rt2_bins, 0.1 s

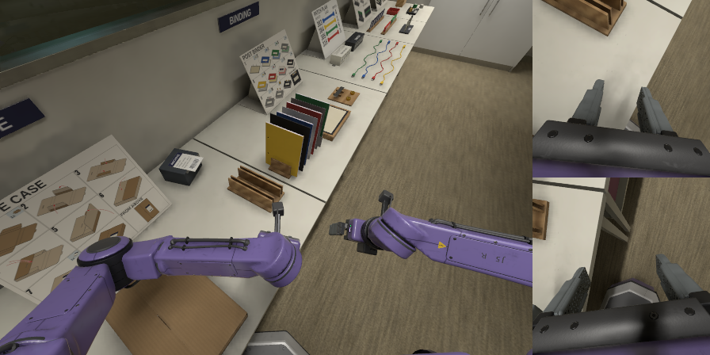R 396 -248 135, 42 5 -91, -21 -97 -15, 94. L 390 -48 133, 55 -10 -83, -26 -96 -5, 48. Base. Head -2 50. Camera 126 -4 717, 64 -3 -77, -4 -100 0

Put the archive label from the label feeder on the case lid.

0 128 128 128 128 128 128 0 145 142 126 148 121 126 154 128 128 128 128 128
